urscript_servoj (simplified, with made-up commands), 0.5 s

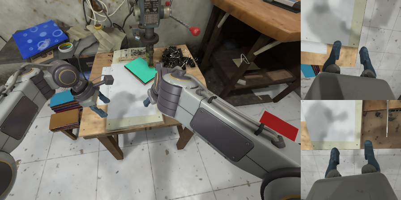R joints 139 -4 41 70 39 -43 -23, 514 -41 728, 37 11 -92, 30 -95 0, 62. L joints 130 6 1 55 -49 -70 -48, 506 150 709, -1 -34 -94, -100 2 0, 46. Torso joints 93. Base. Head -3 54. Camera 232 -5 1126, 58 -3 -81, -5 -100 0
right: servoj([2.4259, -0.0727, 0.7107, 1.2163, 0.6883, -0.7542, -0.3935])
right: rq_move(35)
left: servoj([2.2668, 0.1116, 0.0234, 0.9569, -0.8590, -1.2248, -0.8317])
left: rq_move(92)
set_torso([0.093])
set_base([0.000, 0.000, 0.0000])
set_head([-0.0506, 0.9504])

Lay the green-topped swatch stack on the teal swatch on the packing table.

right: servoj([2.4226, -0.0783, 0.7083, 1.2070, 0.6881, -0.7582, -0.3940])
left: servoj([2.2632, 0.1141, 0.0265, 0.9503, -0.8572, -1.2285, -0.8330])
set_base([0.051, 0.117, -0.1792])
